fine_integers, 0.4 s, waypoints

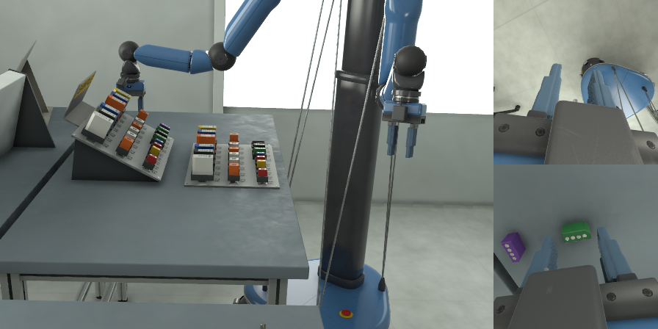R 380 -626 40, 0 0 -100, -66 75 0, 52. L 360 384 143, 17 10 -98, 12 -99 -8, 36. Base. Camera 1663 950 588, -73 -59 -34, -64 77 4
37959,-62608,3956,11045,-29403,-76,5198,36045,38424,14300,-30327,-1734,-2731,3571,0,0,0

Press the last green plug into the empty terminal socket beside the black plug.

37855,-62594,2087,10939,-29447,25,1198,36044,38428,14299,-30327,-1734,-2731,3571,-4,-7,-3
